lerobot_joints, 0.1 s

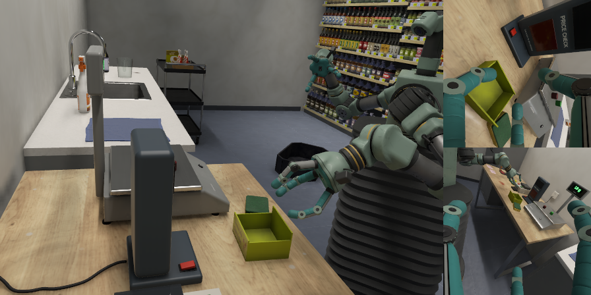R joints 53 34 -11 108 -88 104 -148, 408 -111 330, -19 96 -19, 98 18 -7, 142, tips 0 -82 147, 71 41 147, -71 41 147. L joints 124 133 -98 117 -140 72 11, 247 724 161, 67 48 -56, 32 49 81, 66, tips 0 41 147, 35 -20 147, -35 -20 147. Torso joints 368. Camera 64 1412 513, 42 -84 -34, -88 -48 8
{"right_j1.pos": 53.0, "right_j2.pos": 33.6, "right_j3.pos": -10.7, "right_j4.pos": 108.0, "right_j5.pos": -88.1, "right_j6.pos": 104.4, "right_j7.pos": -148.3, "right_grip.pos": 100, "right_thumb_x.pos": 0.0, "right_thumb_y.pos": -81.8, "right_thumb_z.pos": 146.7, "right_index_x.pos": 70.7, "right_index_y.pos": 40.8, "right_index_z.pos": 146.7, "right_middle_x.pos": -70.7, "right_middle_y.pos": 40.8, "right_middle_z.pos": 146.8, "left_j1.pos": 123.6, "left_j2.pos": 133.3, "left_j3.pos": -98.0, "left_j4.pos": 116.9, "left_j5.pos": -140.4, "left_j6.pos": 72.3, "left_j7.pos": 10.8, "left_grip.pos": 46, "left_thumb_x.pos": 0.0, "left_thumb_y.pos": 41.1, "left_thumb_z.pos": 146.8, "left_index_x.pos": 35.4, "left_index_y.pos": -20.1, "left_index_z.pos": 146.9, "left_middle_x.pos": -35.4, "left_middle_y.pos": -20.1, "left_middle_z.pos": 146.9, "t1.pos": 368.3}

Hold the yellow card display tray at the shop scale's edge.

{"right_j1.pos": 52.8, "right_j2.pos": 33.6, "right_j3.pos": -10.7, "right_j4.pos": 108.1, "right_j5.pos": -88.1, "right_j6.pos": 104.3, "right_j7.pos": -148.4, "right_grip.pos": 100, "right_thumb_x.pos": 0.0, "right_thumb_y.pos": -81.8, "right_thumb_z.pos": 146.7, "right_index_x.pos": 70.7, "right_index_y.pos": 40.8, "right_index_z.pos": 146.8, "right_middle_x.pos": -70.7, "right_middle_y.pos": 40.8, "right_middle_z.pos": 146.8, "left_j1.pos": 126.2, "left_j2.pos": 131.8, "left_j3.pos": -101.5, "left_j4.pos": 115.0, "left_j5.pos": -145.4, "left_j6.pos": 77.8, "left_j7.pos": 19.7, "left_grip.pos": 47, "left_thumb_x.pos": 0.0, "left_thumb_y.pos": 41.4, "left_thumb_z.pos": 146.8, "left_index_x.pos": 35.7, "left_index_y.pos": -20.2, "left_index_z.pos": 147.0, "left_middle_x.pos": -35.7, "left_middle_y.pos": -20.2, "left_middle_z.pos": 147.0, "t1.pos": 369.7}
